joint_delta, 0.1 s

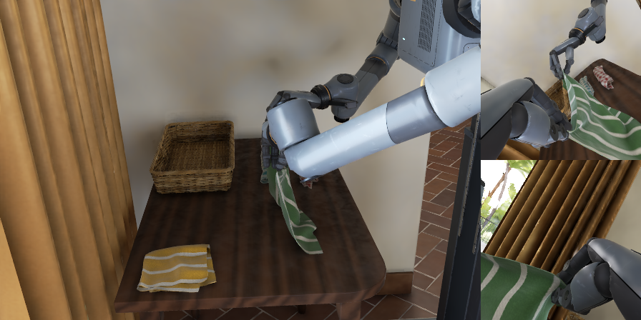R joints -14 55 -44 124 -75 -33 117, 431 -100 230, 63 31 -71, 72 11 68, 0, tips 15 40 124, 24 50 125, 6 53 126, -13 48 121. L joints 40 83 -73 108 -26 39 72, 443 149 239, 8 -35 -93, -3 94 -35, 0, tips 15 -45 124, 24 -51 125, 6 -50 126, -13 -47 121. Torso joints 762. Base. Camera 538 1063 648, -1 -92 -40, -100 3 -4

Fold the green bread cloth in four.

R533459473487608457374500t506532485i498482491m500487493r500500500 L525470476459495504500500t506469484i498520491m500512494r500500500 T501 B500500500
